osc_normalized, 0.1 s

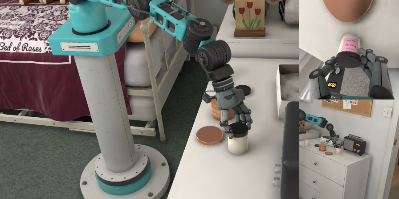R 666 -432 70, 32 -33 -89, 41 89 -18, 52, tips 0 -36 121, 19 27 122, 0 31 123, -19 26 122. Camera 802 -1330 825, -33 76 -56, 94 31 -14

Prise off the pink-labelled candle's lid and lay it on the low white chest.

[-0.002, -0.001, 0.007, 0.017, -0.005, 0.000, 0.29, 0.000, 0.000, 0.000, 0.000, 0.000, 0.000, 0.000, 0.000, 0.000, 0.000, 0.000, 0.000]
